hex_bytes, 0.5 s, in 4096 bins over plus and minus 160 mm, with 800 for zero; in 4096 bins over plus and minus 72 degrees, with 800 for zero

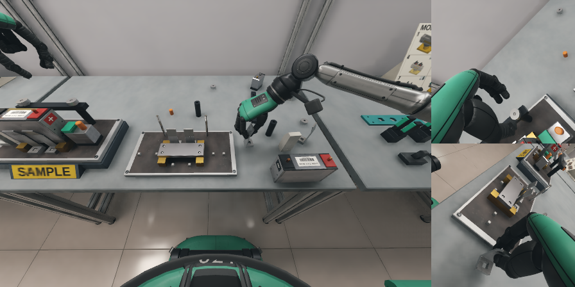R 104 350 313, 1 100 1, -99 1 -10, 0, tips 15 38 124, 23 52 125, 7 53 124, -10 40 59, -21 40 54. L -436 161 358, 0 100 0, -17 -1 -98, 36, tips 15 -21 124, 24 -72 125, 7 -72 126, -10 -40 66, -22 -39 59. Base. Head 0 45. Camera 435, 0 79 61, 100 0 0

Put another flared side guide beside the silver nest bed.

8007FD78B800800800FFF8008008008008008008008008007F58157E17FC80A7F28008008008008008009E4800800800800800800800800800800800800800800800800800800800800
